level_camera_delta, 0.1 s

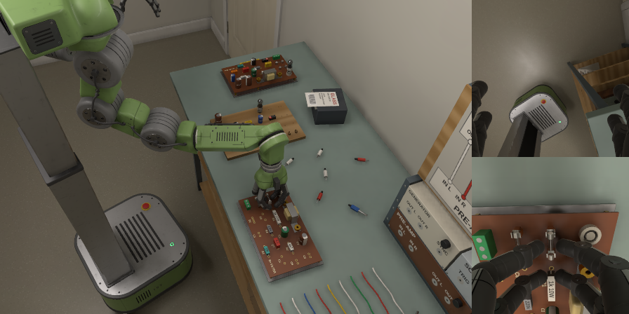R 100 1079 706, 4 99 -15, 95 1 32, 11, tips 18 -13 147, 18 14 147, -18 12 146, -18 -11 146. L -399 934 1537, 0 100 0, 100 0 -1, 126, tips 18 74 147, 18 -74 147, -18 -74 147, -18 74 147. Base. Camera 1124, -1 77 63, 100 1 0

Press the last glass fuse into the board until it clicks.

R500500500500500500501t500499500i500500500m500502500r500499500 L500500500 B500500500
